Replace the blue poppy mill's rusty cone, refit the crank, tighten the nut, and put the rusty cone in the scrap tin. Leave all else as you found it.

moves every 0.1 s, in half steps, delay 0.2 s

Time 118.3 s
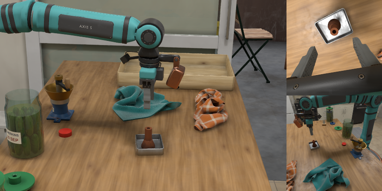C522 R503653611500600500515500599070

hold
hold
hold
hold
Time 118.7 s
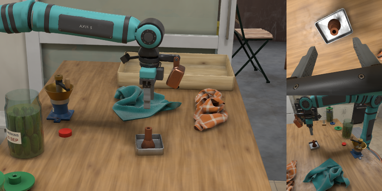C522 R503653611500600500515500599070

hold
hold
hold
hold
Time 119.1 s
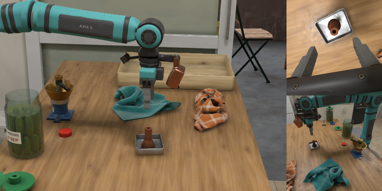C522 R503653611500600500515500599070

done
